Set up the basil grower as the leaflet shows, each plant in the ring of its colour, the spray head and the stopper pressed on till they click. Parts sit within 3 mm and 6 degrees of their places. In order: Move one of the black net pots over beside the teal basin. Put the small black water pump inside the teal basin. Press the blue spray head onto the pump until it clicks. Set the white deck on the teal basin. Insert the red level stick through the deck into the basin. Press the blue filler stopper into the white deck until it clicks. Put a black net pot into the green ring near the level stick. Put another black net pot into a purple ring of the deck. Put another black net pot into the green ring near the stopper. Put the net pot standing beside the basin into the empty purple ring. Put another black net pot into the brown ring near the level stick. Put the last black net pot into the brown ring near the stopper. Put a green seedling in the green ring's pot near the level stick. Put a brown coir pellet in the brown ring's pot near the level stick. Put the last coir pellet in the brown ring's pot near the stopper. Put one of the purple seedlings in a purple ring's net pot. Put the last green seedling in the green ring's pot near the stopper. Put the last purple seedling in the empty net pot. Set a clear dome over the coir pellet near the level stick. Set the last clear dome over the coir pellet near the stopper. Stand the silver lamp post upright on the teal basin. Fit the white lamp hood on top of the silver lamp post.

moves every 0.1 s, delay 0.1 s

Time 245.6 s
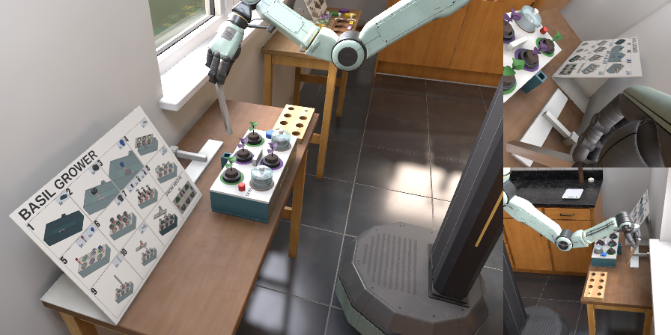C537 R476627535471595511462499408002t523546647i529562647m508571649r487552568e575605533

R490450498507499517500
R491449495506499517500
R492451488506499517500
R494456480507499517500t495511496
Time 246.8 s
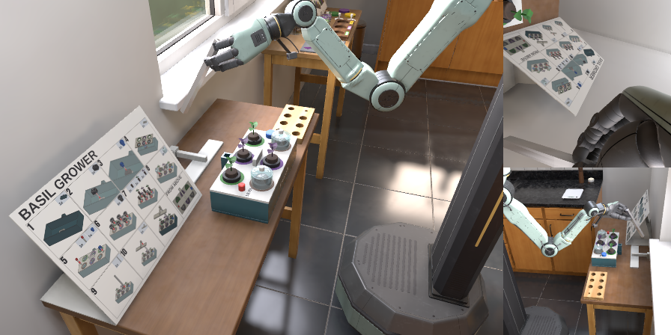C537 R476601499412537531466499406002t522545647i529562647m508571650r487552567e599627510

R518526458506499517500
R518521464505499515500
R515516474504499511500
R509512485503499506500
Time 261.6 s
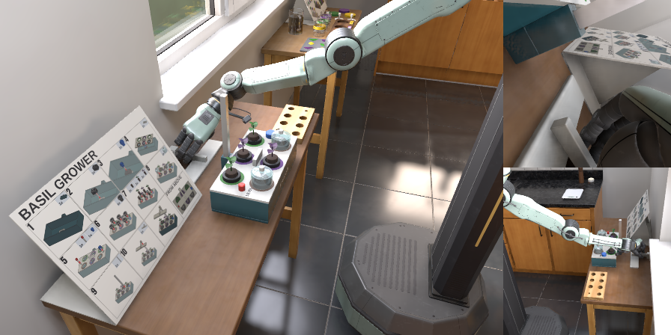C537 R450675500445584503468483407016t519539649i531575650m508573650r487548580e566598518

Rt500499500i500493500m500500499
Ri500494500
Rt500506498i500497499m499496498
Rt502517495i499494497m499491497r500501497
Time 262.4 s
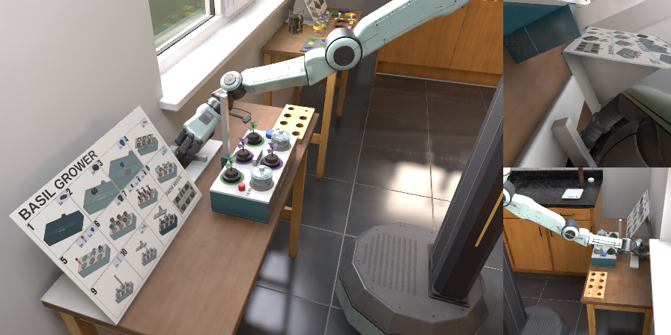C537 R450675500445584503468483407008t519541648i531568650m508570650r487548576e566598518

R500471500r500500497
R501463501i498487495r500500497
R501458501r500501497
R501452501
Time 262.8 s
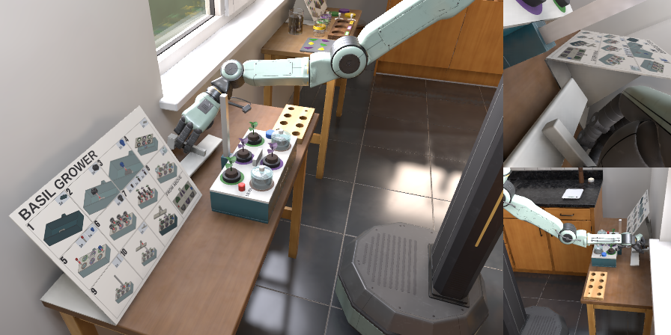C537 R450663500445584504468483407008t519542648i532569650m508569649r487548573e571604518

R501447500r500501497
R503445499
R506446498
R508446497r500501498
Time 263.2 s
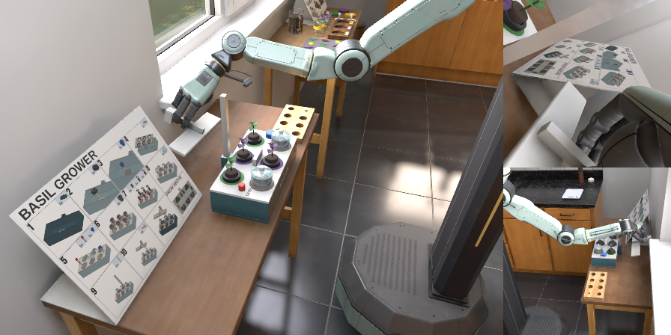C537 R451641500445584504468483407008t519542649i531568650m508569649r487550569e573606518

R509446495500499500500
R513447493
R518449490
R524454486
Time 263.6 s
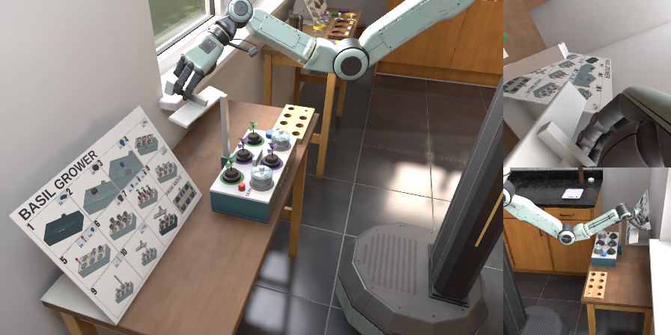C537 R454620498445583503468483407008t519542649i531568650m508569649r487551567e572605517

R531461483
R538474478
R544485474
R547492473
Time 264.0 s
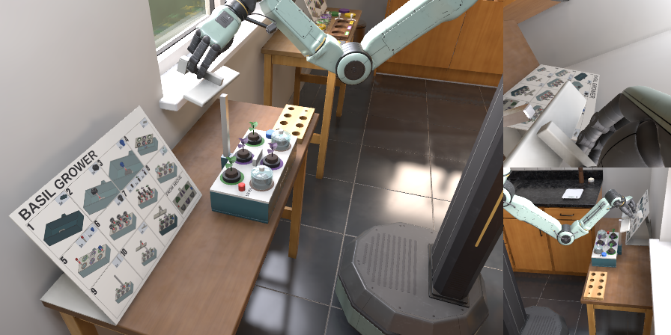C537 R469600490444583503468483407008t519542649i531568650m508569649r487551567e574608514

R546497473
R540503476
R532508481
R518513488
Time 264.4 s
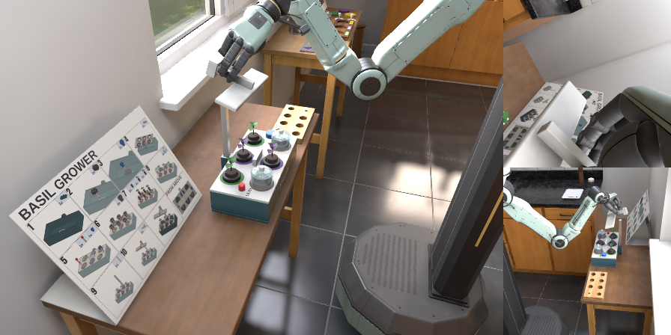C537 R487598480444583504468483407008t519542649i531568650m508569649r487551567e584617508

R506515495
R500510499
hold
hold
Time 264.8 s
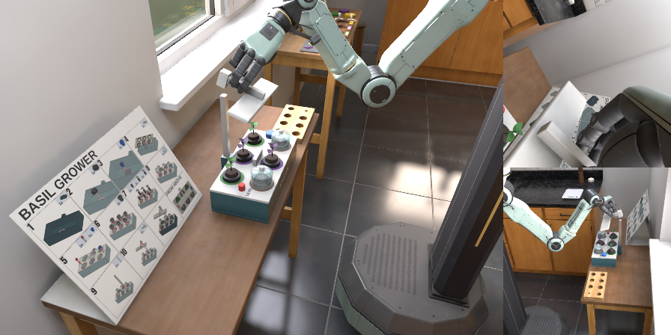C537 R494604476445583503468483407008t519542649i531568650m508569649r487551567e590621506

hold
R501499499501499496500
R500499499502498492500
R499499499502498490500
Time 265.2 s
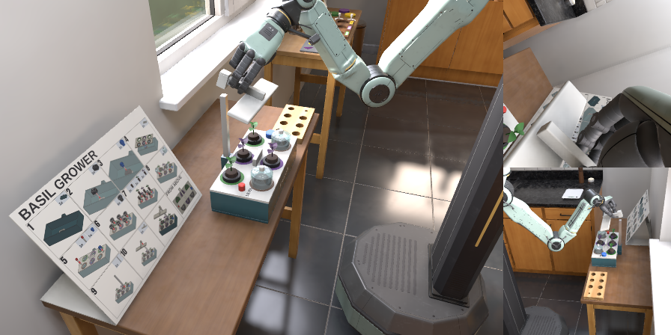C537 R494604476447585503469484406008t519542649i531568650m508569649r487551567e589620506

R499498499502499491500
R500498500502499495500
hold
hold
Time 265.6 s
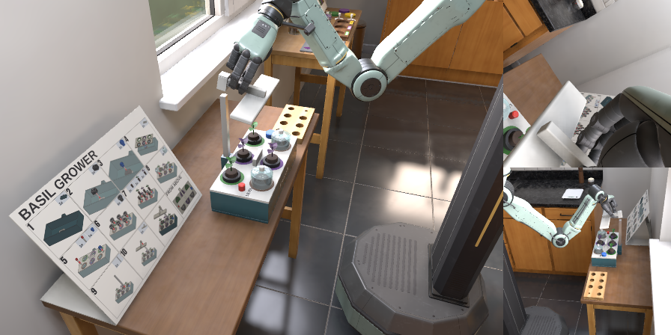C537 R494604476457590505469490405008t519542649i531568650m508569649r487551567e582616506

hold
R501504500500500502500
R501508499501500504500
R501511499501500503500
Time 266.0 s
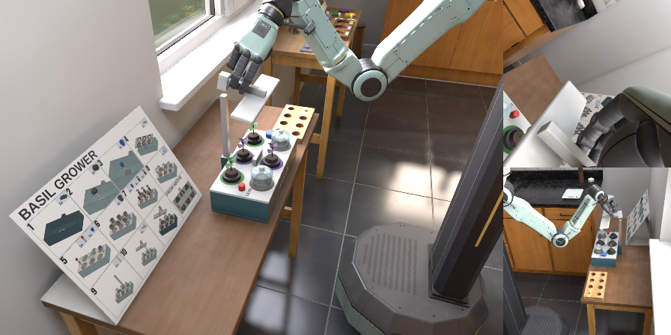C537 R494605476456590505470491405008t519542649i531568650m508569649r487551567e583616506

R501513500
R500515500500500501500
R500516500t504525491i497486494m500487494r500501500
R501513500
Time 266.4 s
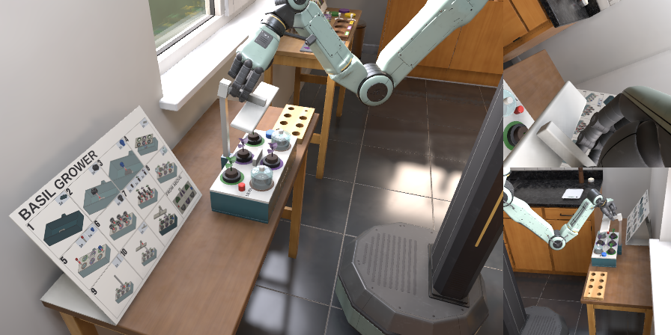C537 R494611476453588506470491405008t519542649i531568650m508569649r487551567e588620506

R501509501
R499509501
hold
hold
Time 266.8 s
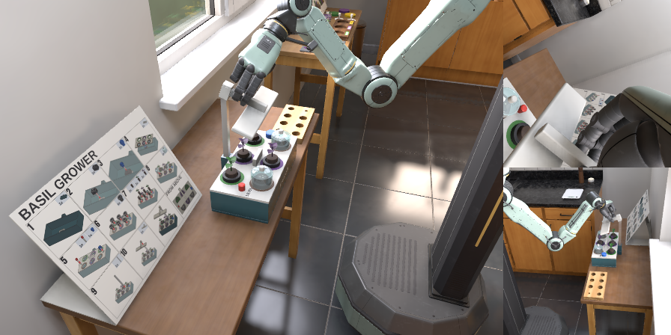C537 R495612475452587506470490405008t519542648i531568650m509569649r487552567e590621506

hold
R498501501
R498493501
R498485500
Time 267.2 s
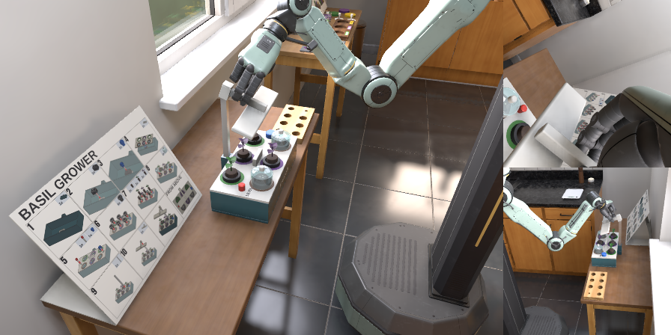C537 R495612476452588506470490405008t519541649i531568650m509569649r487552567e589621506

R500479500
R501480500
R501485500
R500491500
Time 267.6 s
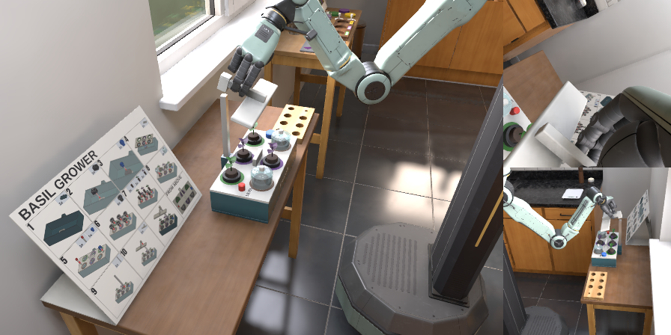C537 R494606476453588506470491405008t519541649i531568650m509569649r487552567e585618505

hold
Rt505525491
hold
R500500500500500498500
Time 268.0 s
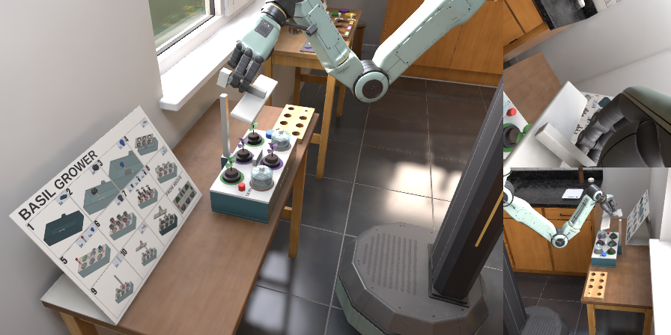C537 R494603476453588506470491405008t519541649i531568650m509569649r487552567e584617505

R498501500500501492500
R497501499501502487500
R498500499501502490500
hold
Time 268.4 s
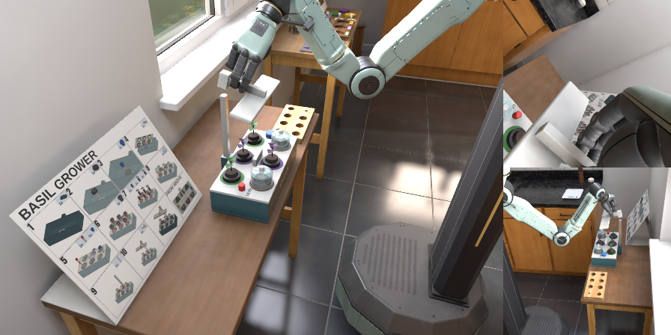C537 R494604476463593507468495406008t520541649i531568650m509568649r487552567e579613505

hold
hold
hold
R500499501500498503500
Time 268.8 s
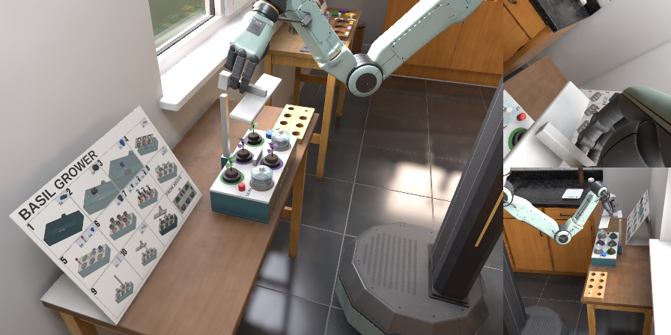C537 R494604475466594508467496406008t520541649i531568650m509568649r487552567e578612505

R500497501501497505500
hold
hold
R500500500500500500500
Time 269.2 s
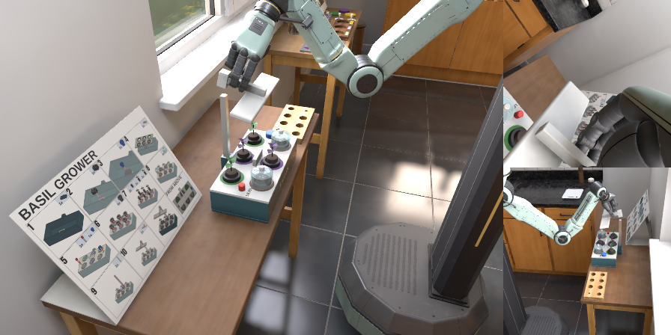C537 R494603476461592508469495405008t520541649i531568650m509568649r487552567e579613505

hold
hold
R500500500500500497500
R500500500499500494500
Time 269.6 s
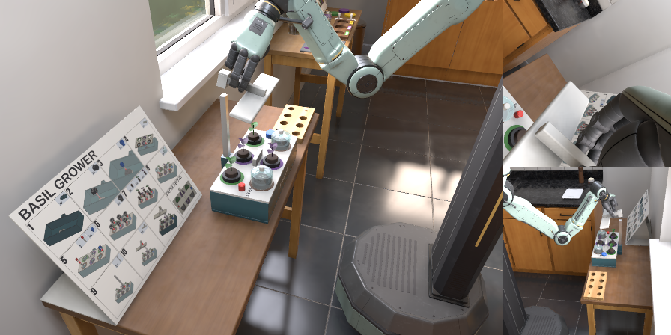C537 R494603476461592508469495405008t520541649i531568650m509568649r487552567e579613505

R499500500
hold
R500500500500501499500
R501499500
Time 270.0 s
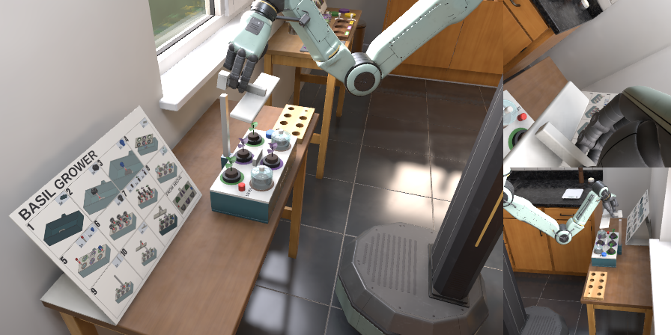C537 R494603476466594507469496405008t520541649i531568650m509568649r487552567e577611505

R501499500500500500500
R500500500
R500504500
R501508500500499499500
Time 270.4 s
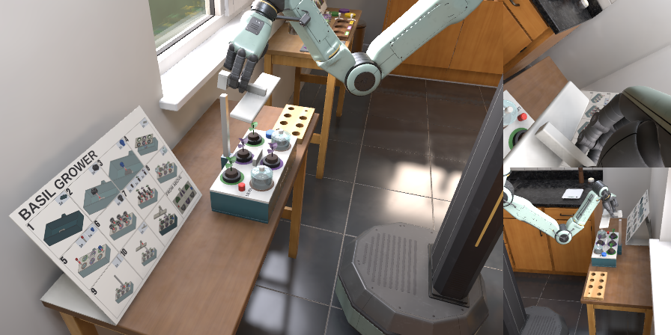C537 R494603476466594508469496405008t520541649i531568650m509568649r487552567e577611505

R501511500
R500512500500500499500
R500515500
R500517500
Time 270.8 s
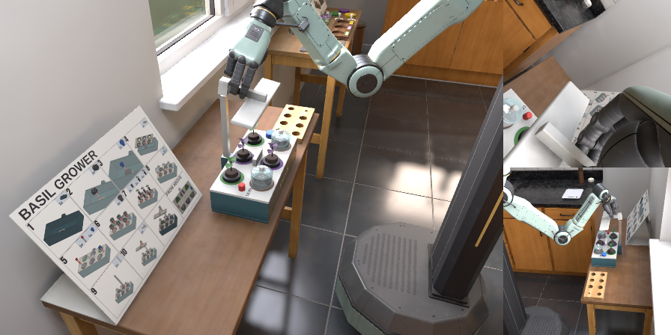C537 R494608476468594507469497405008t520541649i531568650m509568649r487552567e579613505

R501514500
R501510500
R500507500
hold
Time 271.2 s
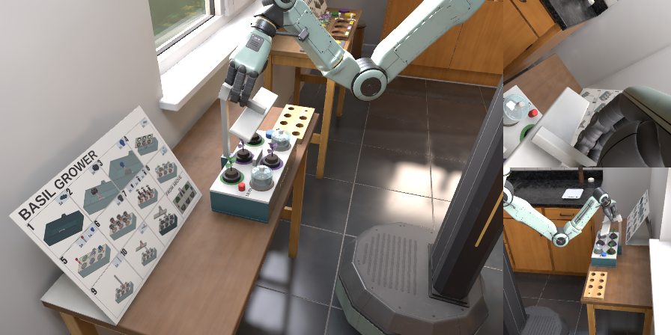C537 R494614476467594507469497405008t520541649i531568650m509568649r487552567e582615505

hold
hold
hold
hold
hold
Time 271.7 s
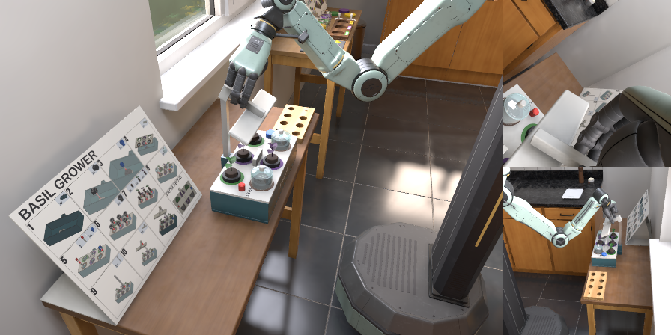C537 R494614476467594508469497405008t520541649i531568650m509568649r487552567e582616505

hold
hold
hold
hold
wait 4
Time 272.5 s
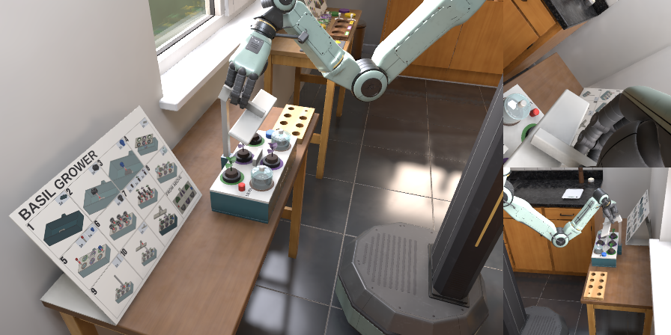C537 R494615476468594507469497405008t520541649i531568650m509568649r487552567e582616505

hold
hold
hold
hold
Ri498487495m498489496
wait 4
